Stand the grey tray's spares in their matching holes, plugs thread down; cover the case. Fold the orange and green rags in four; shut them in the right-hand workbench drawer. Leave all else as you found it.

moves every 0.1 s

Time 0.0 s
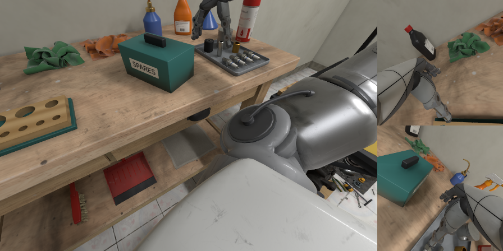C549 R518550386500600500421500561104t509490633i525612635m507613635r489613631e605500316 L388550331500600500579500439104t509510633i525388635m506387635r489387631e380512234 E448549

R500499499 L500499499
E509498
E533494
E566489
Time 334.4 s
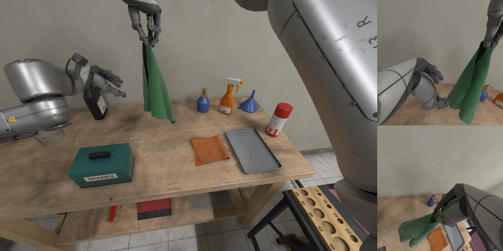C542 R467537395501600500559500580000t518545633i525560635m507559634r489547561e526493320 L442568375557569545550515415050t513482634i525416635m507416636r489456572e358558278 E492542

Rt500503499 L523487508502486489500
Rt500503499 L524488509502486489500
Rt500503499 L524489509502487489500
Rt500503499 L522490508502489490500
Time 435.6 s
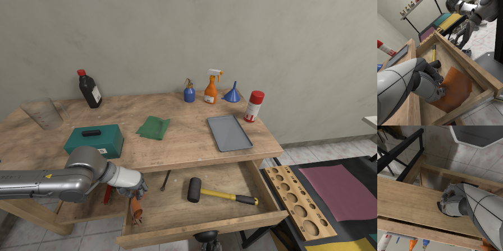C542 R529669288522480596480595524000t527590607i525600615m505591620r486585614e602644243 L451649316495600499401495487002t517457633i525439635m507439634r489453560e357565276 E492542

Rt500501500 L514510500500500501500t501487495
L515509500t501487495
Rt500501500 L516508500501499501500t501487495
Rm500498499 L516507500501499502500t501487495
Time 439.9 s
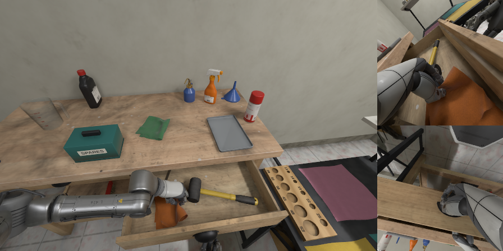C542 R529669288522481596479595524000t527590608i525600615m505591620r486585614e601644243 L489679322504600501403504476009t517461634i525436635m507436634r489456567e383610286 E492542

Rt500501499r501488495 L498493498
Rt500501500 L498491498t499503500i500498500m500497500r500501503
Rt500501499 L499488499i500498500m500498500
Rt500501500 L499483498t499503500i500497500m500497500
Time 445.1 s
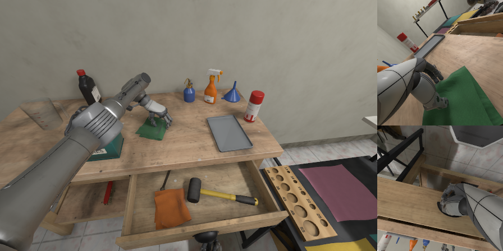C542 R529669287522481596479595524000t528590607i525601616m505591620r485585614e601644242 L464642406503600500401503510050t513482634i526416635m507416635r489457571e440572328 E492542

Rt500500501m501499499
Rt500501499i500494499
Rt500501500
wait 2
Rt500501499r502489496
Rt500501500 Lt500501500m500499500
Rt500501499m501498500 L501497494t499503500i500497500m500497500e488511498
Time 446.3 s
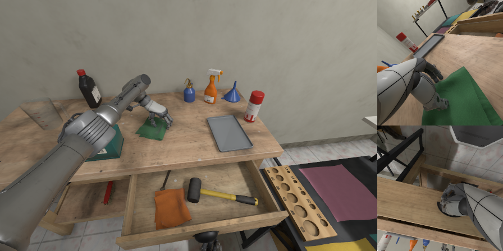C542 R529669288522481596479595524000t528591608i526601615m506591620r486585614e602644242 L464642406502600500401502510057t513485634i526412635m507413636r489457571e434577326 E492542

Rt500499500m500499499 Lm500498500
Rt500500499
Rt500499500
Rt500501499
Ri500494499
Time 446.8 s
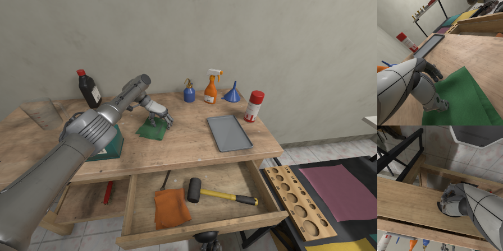C542 R529669287522481596479595524000t527590607i525600616m505591620r486585614e602644242 L464642406503600500401503510061t512488634i526410635m507411635r489457571e434576326 E492542

Rt500501500 L500497495500500502500
Rm500498498 L501497495500500504500
L502497494501500504500t501496500i500504500m500503500
L501498494501500503500t500495500i500502500m500502500
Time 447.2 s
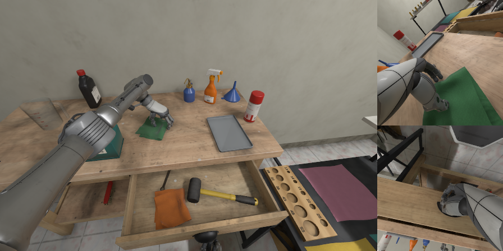C542 R529669287522481596479595524000t527590607i525600615m505591620r486585614e601644242 L464642405498600500401498510058t513486634i526412635m507412636r489457571e433578326 E492542

Lt501488499i500505500m500506499r500499498
Rt500502499 L500497496t500499500i500501500m500502500r500500501
Rt500502500 Lt500496500i500504500m500503500r501500500
Rt500502499 Lt499505500i500499500m500499500r500500501
Rt501503498i500494500m500499499 Lt500499500i500502500m500502500
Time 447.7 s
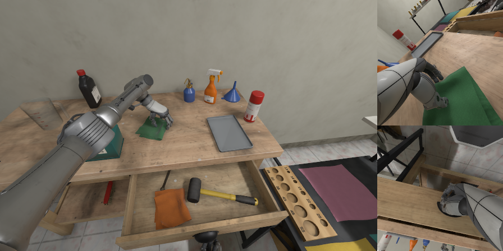C542 R529669287522481596479595524000t528591608i525601615m505591620r486585614e601644242 L464642405497600500401497510050t513482634i526415635m507415635r489456571e432578326 E492542

Rt501505496i500494500 Lm500501500
Rt500502499 Lt501492500i500504500m500504500r500500499
Rt500500499 Lt500499500i500502500m500502500r500500501
Rt500499500i499494500 Lt500496500i500502500m500502500r500501500
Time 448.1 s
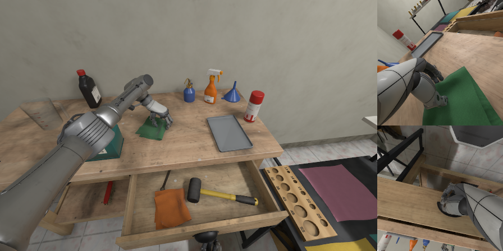C542 R529669287522481596479595524000t528591607i526601616m505591620r486585614e601644242 L464642405497600500401497510044t514478634i526418635m507418635r489456571e432578326 E492542

Rt500499499 Lt500501500i500501500r500500501
Rm501498499
Rt500499500 Lt500494499i500504500m500503500r500500499
Ri500494499 Lt500499500i500501500m500501500r501500500
Rt500501500r501489496 Lt500498500i500501500m500501500r501500500
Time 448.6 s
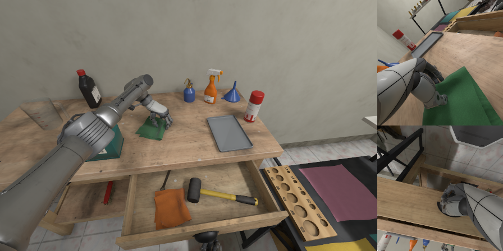C542 R529669287522481596479595524000t527590607i525600615m505591620r486585614e602644242 L464642405497600500401497510038t514475634i526421635m507420635r490457571e432578326 E492542

Lt500494499i500504499m500504499r500500498
Lt500498500i500504500m500503500r499500500
Li500504500m500504500
Rt500501499 Lt500499500i500501500m500501500r500500501
Rt500501500 Lt501491498i499504499m500504499r500500498
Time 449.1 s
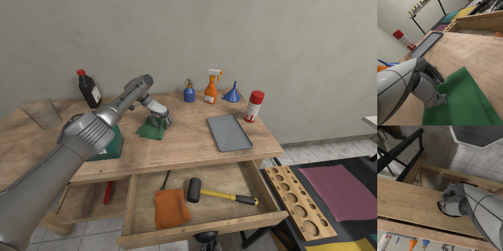C542 R529669287522481596479595524000t527590607i525601615m505591620r486585614e601644242 L464642405497600500401497510032t515473634i526425635m507424635r489457571e432578326 E492542

Rt500502499m500499499 Lt500501500i500499500m500499500r500500501
Rt500501500 Lt500498500i500502500m500502500r500500499
Rt500501499 Lt499504502i500499501m500500501r500500502
Rt500499500 Lt500499501i500503501m500504501
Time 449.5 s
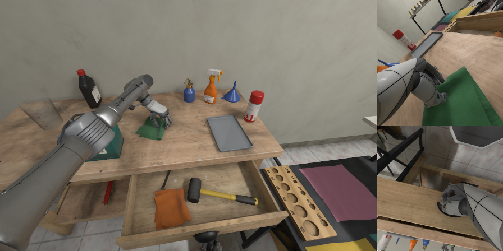C542 R529669287522481596479595524000t528591608i525601615m505591620r486585614e601644242 L464642405497600500401497510029t515471634i525426635m507426635r489457571e432578326 E492542

Rt500500499 Lt500501500i500499500m500500501r500500501
Rt500499500 Lt501492498i500504499m500504499r500500499
Rt500501499 Lt500499500i500503500m500502500r500500499
Lt500496500i500503500m500503499
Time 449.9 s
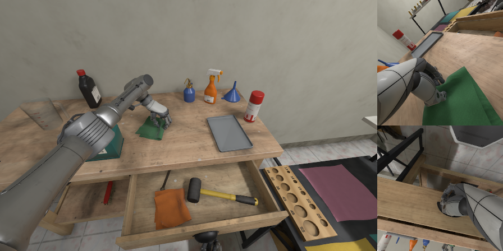C542 R529669287522481596479595524000t527590607i525600615m505591620r486585614e601644242 L464642405497600500401497510022t516467634i525429635m507429635r489457571e432578326 E492542

Lt500493498i500505499m500504498r500500497
Rt500501500 Lt500501500i500501500m500501500r500500501
Lt500500501i500503500m500503501
Rm500498500 Lt499500500i500501500m500500501r500500501
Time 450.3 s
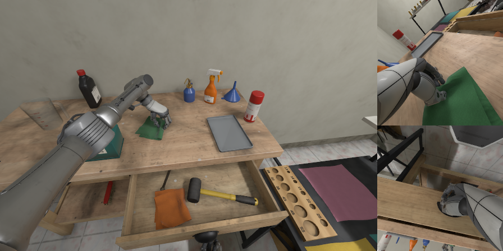C542 R529669287522481596479595524000t527590607i525600615m505591620r486585614e602644242 L464642405497600500401497510018t516466634i525431635m507432635r489457571e432578326 E492542

Lt501490497i499505498m500504498r500500497
Lt502483495i499508498m500507497
Rt500501499m500498499 Lt501486496r500500497
Rt500501500 Lt500492498r500500497
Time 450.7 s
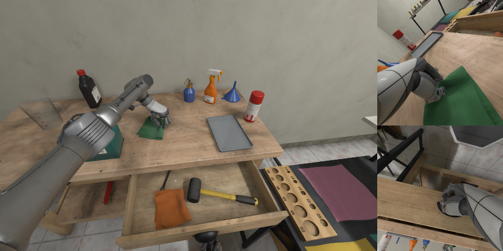C542 R529669287522481596479595524000t527590608i525600615m505591620r485585614e601644242 L464642405497600500401497510002t518454631i525437634m507436633r489457568e432578326 E492542

Rt500501499 Lt499494498i500504499m500504499r500500497
Rt500501500 Lt500494498i499505499r500500497
Rt500500499m501499499 Lt500493498r500499497
Rt500500499i500495500 Lt500493498m499504499r500499497
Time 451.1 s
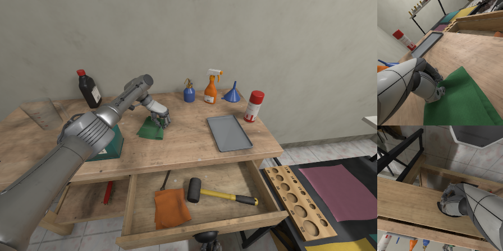C542 R529669287522481596479595524000t527590608i525600615m505591620r485585614e601644242 L464642405497600500401497510001t518455631i525437635m507437633r489456564e432578326 E492542

Lt500492497i499506498m499505498r500499497
Rt500501499 Lt500492497r500499498
Rr502489495 Lt500492497m500505498r500499498
Rt500501500m500499498 Lt500492497r500498499
Lt500492497
Lt500492497
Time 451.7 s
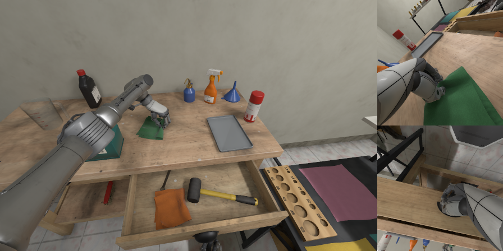C542 R529669288522481596479595524000t527590607i525600615m505591620r486585614e602644242 L464642405497600500401497510001t518454631i525437635m507438634r489453560e432578326 E492542

Rt500501500 L500496496t500492497
L499493496t500492497
Rt500502499m500498499 L498488496t500492497
L497483495t500492497
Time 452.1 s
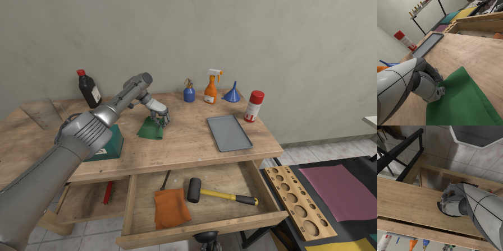C542 R529669287522481596479595524000t528590607i526601615m505591620r486585614e601644242 L463639405497600500401497510001t518454632i525437635m506438634r489453561e431578325 E492542

Rt501505497 L497479495t500492497
L496475494t500491497
Rt501504497 L497473494500499499500t500491497
Rt500500499m501498499r501489496 L497472493t500491497
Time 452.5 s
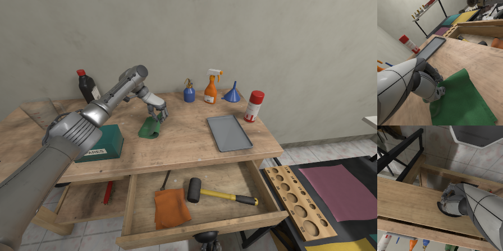C542 R529669287522481596479595524000t528592608i526602616m505591620r486585614e602644242 L462629404498600500400498509001t518454632i525437635m506438634r489453561e424577324 E492542

Rt500499499 L498472491500498499500t500491497i500507498m500505498
Rt500498500 L499473490500498499500t500491497
L500473490500498499500t500491497
L501473490500497499500t500490497
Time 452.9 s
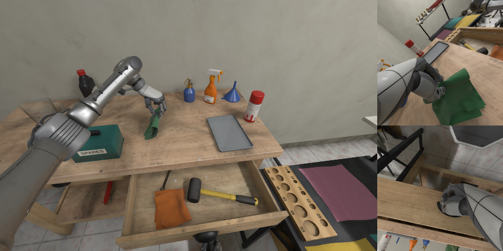C542 R529669287522481596479595524000t527590607i526601615m506591620r486585614e602644242 L462617401499600501400499506000t518454632i526438635m507438634r489453561e416577323 E492542

Rt500501499m500498500 L502475488500497498500t500490496e486496497
L505477484499497498500t500490496m499506498
Rt500501500 L509480482499497498500t500490496i498507498
Rm500499499 L512484480500497497500t500490497
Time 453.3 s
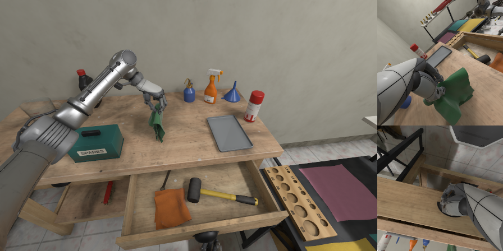C542 R529669288522481596479595524000t528590607i526601615m505590620r486585614e602644242 L465608395501600500400501501000t518454632i525437635m506439634r489453561e409577320 E492542

Ri499494499 L514488479500498497500t500490496
L515490479500498497500t500489496i499508497
L516491478500498497500t501489496m500506498
L516491478500497497500t500489496
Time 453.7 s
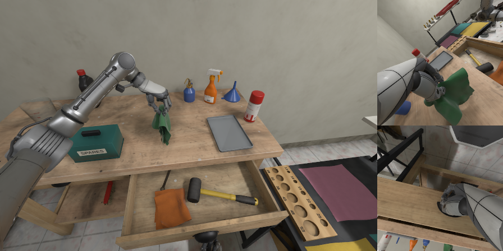C542 R529669288522481596479595524000t528590607i525601615m505591620r486585614e602644242 L471605387505600501400505498000t518455632i525438635m506439635r489453561e404582317 E492542

L514492480t500489496
L512493483499498498500t501489496
L509494486499498498500t501489496
L507495489500499498500t501489496
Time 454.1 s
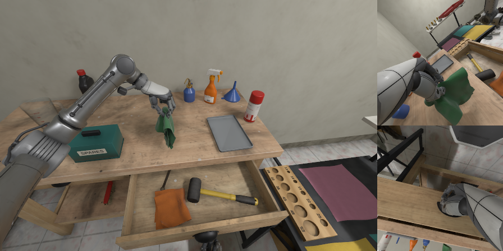C542 R529669288522481596479595524000t528590607i525601615m505591620r486585614e602644242 L476602381508600501400508494000t518455633i525438635m506439635r489453561e402585315 E492542

L505496492t501489496
Lt501489496
Lt501489496
Lt501489496
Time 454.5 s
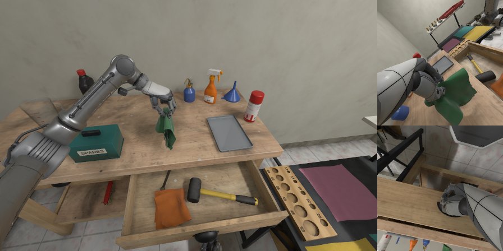C542 R529669288522481596479595524000t528590607i525601615m505591620r486585614e602644242 L477602380509600501401509495000t518455633i525438635m506439635r489453561e402586314 E492542

Lt501489496
Lt501489496
Lt501489496
Lt501489496
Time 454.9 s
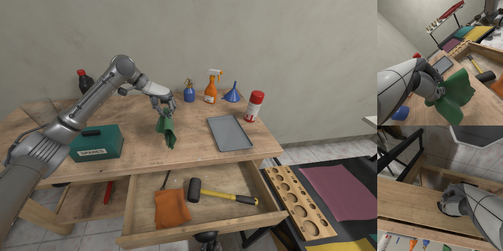C542 R529669288522481596479595524000t528590607i525601615m505591620r486585614e602644242 L477602380509600500401509495000t518455633i525438635m506439635r489453561e402586314 E492542

Rm500498498 Lt501489496
Lt501489496
Lt501489496
Lt501489496
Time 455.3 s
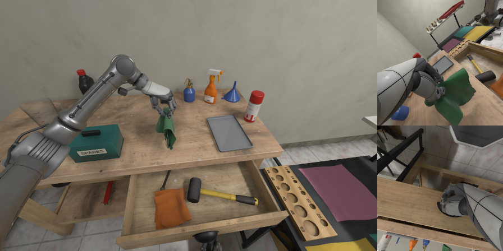C542 R529669288522481596479595524000t528590607i525601615m505591620r486585614e602644242 L477602380509600500401509495000t518455633i525438635m506439635r489453561e402586314 E492542

Lt501489496
Rt500502499 Lt501489496
Rt500501500 Lt501489496
Rt501502499 Lt501489496
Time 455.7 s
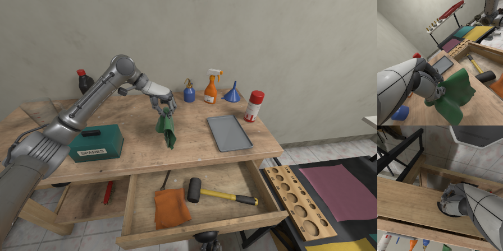C542 R529669288522481596479595524000t528591608i525601615m505591620r486585614e602644242 L477602380509600500401509495000t518455633i525438635m506439635r489453561e402586314 E492542

Rt501503497i500494500m501499499 Lt501489496
Rt501505496 Lt501489496
Rt500501498i500494500 L500498494t501489496
Rt500500499r501488496 L501498489t501489496
Rt500499500 L501499483500499501500t501489496
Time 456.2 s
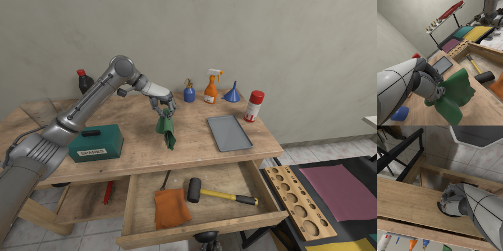C542 R529669288522481596479595524000t528591607i525601616m505591620r486585614e602644242 L477602377508600501401508494000t518455633i525438635m506439635r489453561e401586313 E492542

Rt500500499 L502499477500499502500t501489496
Rm500498499 L502499471500499503500t501489496
Rt500499500r501489496 L502499465499499503500t501489496
Rt500501499 L502500462499499503500t501489496
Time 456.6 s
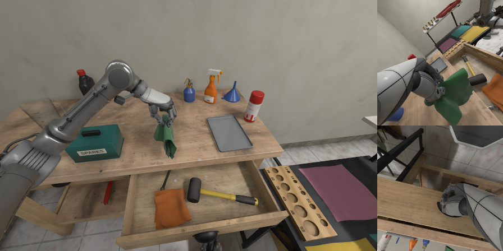C542 R529669288522481596479595524000t527590607i525600616m505591620r486585614e602644242 L478602365504600500400504493000t518455633i525438635m506439635r489453561e396589310 E492542

Rt500501500 L502500461499499503500t501489496
L503500461499499504500t501489496
Rm500499500 L503500461499499504500t501489496
L502501461499499503500t501489496
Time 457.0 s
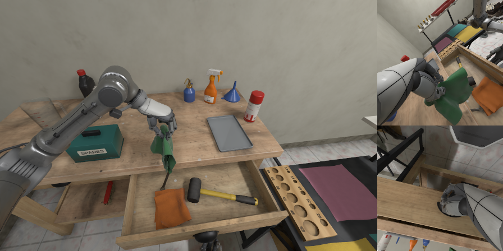C542 R529669288522481596479595524000t527590608i525600616m505591620r485585614e602644243 L479603348499600500400499491000t518455633i525438635m506439635r489453561e391592305 E492542

L501501461499499503500t501489496
Rt500502499 L499504463499499503500t501489496
Rt500501500 L496509464499500503500t501489496
Rt500501499 L491515468499500502500t501489496
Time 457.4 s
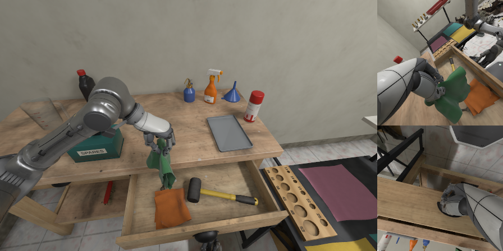C542 R529669288522481596479595524000t527590608i525601616m505591620r485585614e602644243 L477606333494600500401494490000t518455633i525438635m506439635r489453561e386594300 E492542

Rt500500499m501499499 L486520473500500502500t501489496
Rr502489496 L483523478t501489496
Rt500501500 L481525483t501489496
Rt500501499 L480527487499500500500t501489496
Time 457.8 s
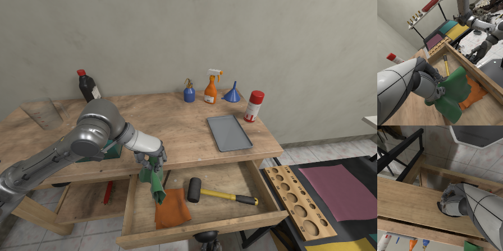C542 R529669288522481596479595524000t527590608i525600616m505591620r486585614e602644243 L469617325493600500401493489000t518455633i525438635m506439635r489453561e379600289 E492542

Rt500501500 L479527489t501489496
Rm500498498 L479527489t501489496
Rt500501500 L479528490t501489496e488513469
Rt500502499 L481527491t501489496
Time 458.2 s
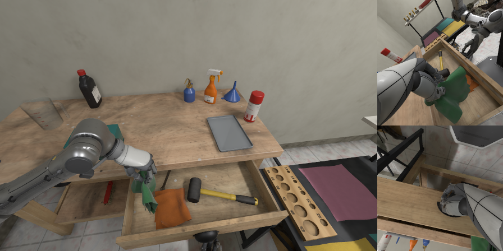C542 R529669288522481596479595524000t527590608i525601616m505591620r486585614e602644243 L461628322494600499401494489000t518455633i525438635m506439635r489453561e372605275 E492542

Rt500502500 L483525493t501489496
Rt501504497 L486521494t501489496
Rt501505496m500498499r501489495 L488518495t501489496
L490515496t501489496
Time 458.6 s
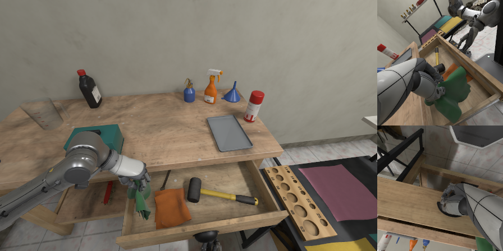C542 R529669288522481596479595524000t528592608i525602616m505591620r486585614e602644243 L454639320494600499401494489000t518455633i525438635m506439635r489453561e369608265 E492542

Rt500500499 L491513497t501489496
Rt500499499 L493510497t501489496
Rt500498500i499494500 L496507497t501489496
L498503497t501489496
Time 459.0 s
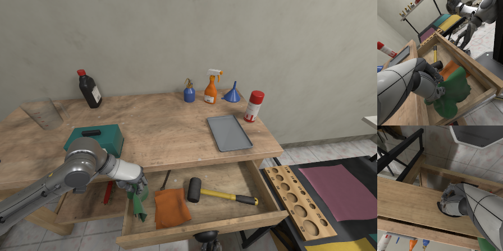C542 R529669288522481596479595524000t528590607i525601616m505591620r486585614e602644243 L451644319494600499401494489000t518455633i525438635m506439635r489453561e367609261 E492542

Lt501489496
Rt500501499i500494499r501489496 L501499498t501489496
Lt501489496
Rt500501500 Lt501489496
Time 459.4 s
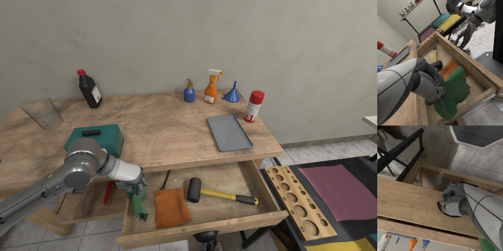C542 R529669288522481596479595524000t527590607i525600615m505591620r486585614e602644243 L451644319494600499401493489000t518455633i525438635m506439635r489453561e367609261 E492542

Lt501489496
Lt501489496
Lt501489496
Lt501489496
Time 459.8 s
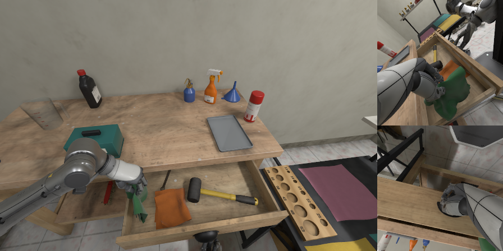C542 R529669288522481596479595524000t528590608i525601615m505591620r486585614e602644243 L451644319493600499401493489000t518455633i525438635m506439635r489453561e367609261 E492542

Rm500499499 Lt501489496
Lt501489496
Lt501489496
Rt500499500 Lt501489496
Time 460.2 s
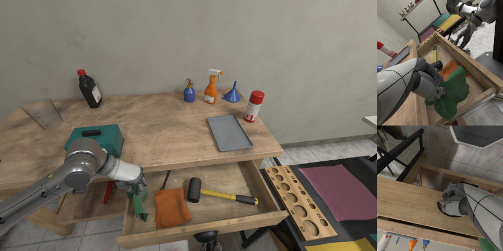C542 R529669288522481596479595524000t528590608i525601615m505591620r486585614e602644243 L451644319493600499401493489000t518455633i525438635m506439635r489453561e367609261 E492542

Rt500500499m501499499 Lt501489496
Rt500499500 Lt501489496
Rt500501500 Lt501489496
Lt501489496
Rr501490496 Lt501489496
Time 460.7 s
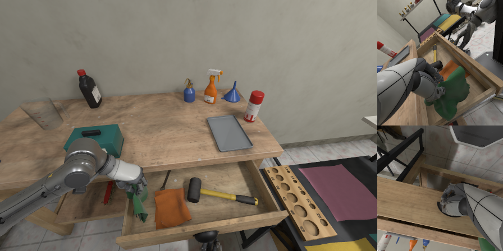C542 R529669288522481596479595524000t527590607i525600615m505591620r486585614e602644243 L451644319494600499401493489000t518455633i525438635m506439635r489453561e367609261 E492542

Lt501489496
Lt501489496
Rt500502499 Lt501489496
Rt500502500 L501500499t501489496
Rt501503498 L502504499t501489496
Rt500502499m500498499 L505508499t501489496
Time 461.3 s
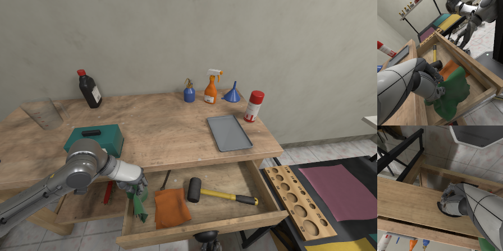C542 R529669288522481596479595524000t528591608i525601615m505591620r486585614e602644243 L451646319494600499401493489000t518455633i525438635m506439635r489453561e367609261 E492542

Rt500501498i500494500 L508510499t501489496
Rt500499500 L511510500501499501500t501489496
Rt500499499i499495500 L514508501t501489496
Rt500500499 L516507501500499501500t501489496
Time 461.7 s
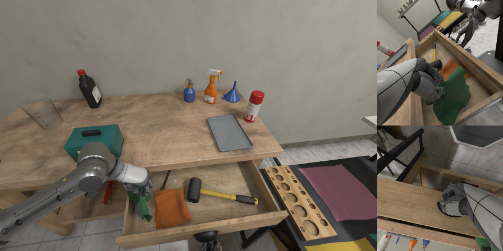C542 R529669288522481596479595524000t527590607i525601615m505591620r486585614e602644243 L456650320493600499401493488000t518455633i525438635m506439635r489453561e371613262 E492542

Rt500499500 L516506502500499502500t501489496
Ri500495500 L516506502t501489496
Rt500501500 L516506501t501489496
Ri500495499 L515507501500500501500t501489496
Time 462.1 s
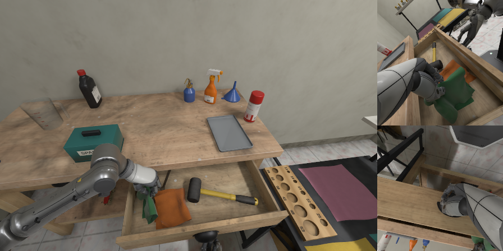C542 R529669288522481596479595524000t527590607i525600616m505591620r486585614e602644243 L462654321491600498401491488000t518455633i525438635m506439635r489453561e376617266 E492542

Ri500495499 L514508501t501489496
L513509502501499500500t501489496
Rt500501500 L513510501501499499500t501489496
Rt500502499 L512510501t501489496
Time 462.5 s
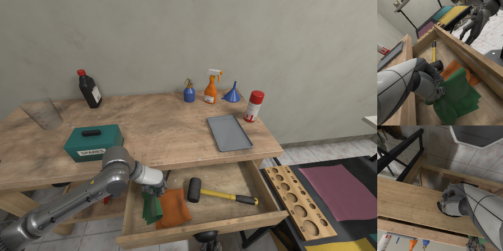C542 R529669288522481596479595524000t527590608i525601615m505591620r486585614e602644243 L468658323491600498401491487000t518455633i525438635m506439635r489453561e381621268 E492542

Rt500502500 L512511501500499499500t501489496
Rt501504497 L512511501501499499500t501489496e512511498
Rt500501499 L512511501501499499500t501489496e512511498
Ri500494500m500499499 L511510501501499499500t501489496e511509500
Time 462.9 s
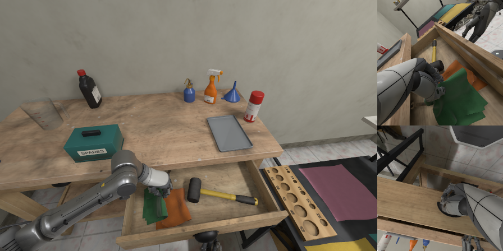C542 R529669288522481596479595524000t528591608i525601615m505591620r486585614e602644243 L473664324492600499401492485000t518455633i525438635m506439635r489453561e386626268 E492542

Rt500499500 L512511501t501489496
Rt500499500 L512511501501500499500t501489496
L512511501500499498500t501489496
L511511502t501489496
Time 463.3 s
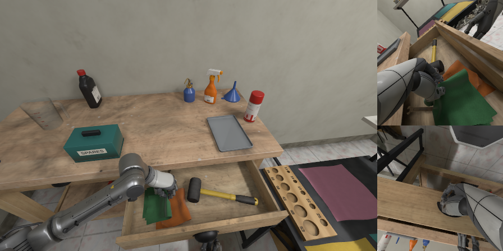C542 R529669288522481596479595524000t527590607i526601615m505591620r485585614e602644243 L478669325494600498401494484000t518455633i525438635m506439635r489453561e390629268 E492542

L512510502501499498500t501489496
Rt500501499r502490496 L513509501t501489496
Rt500500501 L513508501501499498500t501489496
Rt500501499 L514507502501499497500t501489496
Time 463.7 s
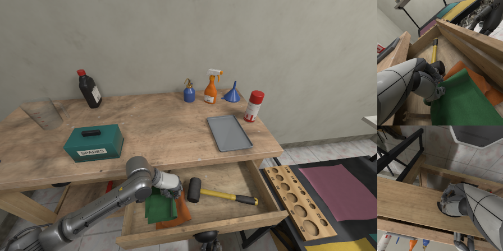C542 R529668288522481596479595524000t527590607i526600615m505591620r486585614e602644243 L483674327497600499402497483000t518455633i525438635m506439635r489453561e395632268 E492542

Rt500501500 L514507502501499496500t501489496
L513505501501499496500t501489496
L510504500t501489496
Rt500501499 L506502500501500498500t501489496
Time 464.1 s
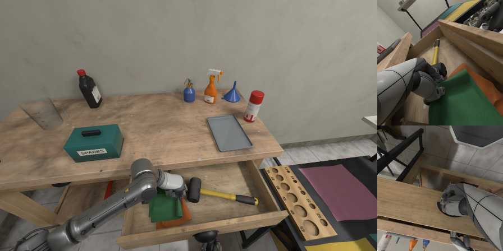C542 R529668288522481596479595524000t528590607i526601615m505591620r486585614e602644243 L489676328501600500402501482000t518455633i525438635m506439635r489453561e399634267 E492542

Rt500501500 L503500500t501489496
Rt500502499 Lt501489496
Rt501503498r501489496 Lt501489496
Rt501505496 Lt501489496
Rt501503497 L500499498t501489496
Rt500501499m501498500 Lt501489496
Rt500499500i499494500 Lt501489496
